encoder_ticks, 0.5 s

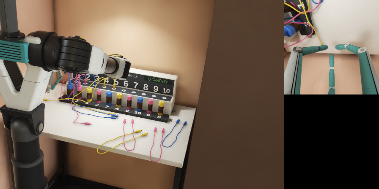R joints 66 12 -85 105 57 -79 -54, 508 187 123, 16 28 -95, -82 57 3, 26, tips 0 -20 199, 17 10 199, -17 10 199. Torso joints 493. Base. Camera -886 -646 864, 88 19 -43, 25 -97 8
2794,2182,1079,3244,2695,1145,1437,26,0,-20,199,17,10,199,-17,10,199,493,0,0,2048

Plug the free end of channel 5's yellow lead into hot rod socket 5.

2852,2178,1040,3213,2772,1157,1273,26,0,-20,199,17,10,199,-17,10,199,494,0,0,2048
